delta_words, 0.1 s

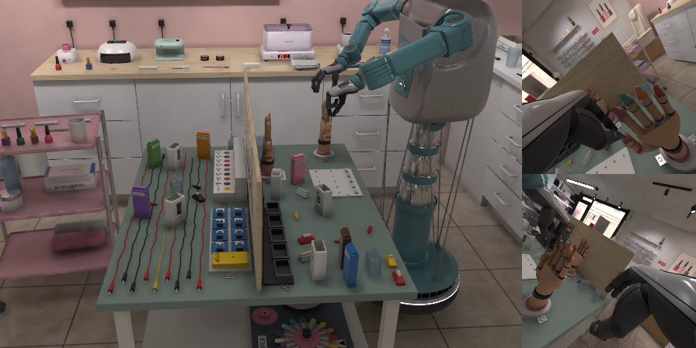R 263 714 2173, -26 89 -37, -82 -41 -40, 58, tips 15 10 124, 21 83 125, 4 83 125. L 267 715 1919, -18 98 2, 97 17 16, 0, tips 16 -39 124, 17 -51 125, 7 -45 63. Base. Camera 921, 0 45 89, 100 0 0

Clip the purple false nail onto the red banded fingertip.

R open 1t500500500i500500500m500499500 L down 5 tipnear 1t502489496i502512495m500500500
